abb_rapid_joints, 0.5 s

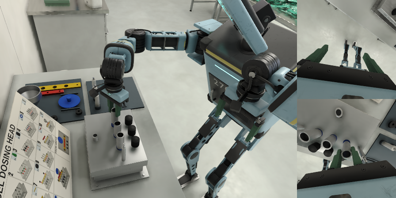R joints 115 34 -81 83 88 -97 33, 581 -198 968, 1 1 -100, 28 -96 -1, 29. L joints 142 45 -82 122 120 -102 82, 361 175 1122, -1 0 -100, 0 -100 0, 110. Torso joints 408. Base. Camera 882 387 1612, -48 -59 -65, -82 57 8
T_ROB_R: MoveAbsJ [115.1,33.5,-81.5,82.8,88.0,-96.8,32.9], vmax, fine, tool0;
T_ROB_R: g_MoveTo 28.9;
T_ROB_L: MoveAbsJ [141.7,44.9,-81.5,122.0,120.1,-102.0,81.8], vmax, fine, tool0;
T_ROB_L: g_MoveTo 110.0;
Set_torso [407.7];
Set_base [0.0,0.0,0.0];

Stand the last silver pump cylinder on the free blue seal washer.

T_ROB_R: MoveAbsJ [114.1,33.8,-81.7,83.1,87.2,-95.9,32.9], vmax, fine, tool0;
T_ROB_R: g_MoveTo 20.1;
Set_base [0.1,0.0,0.0];
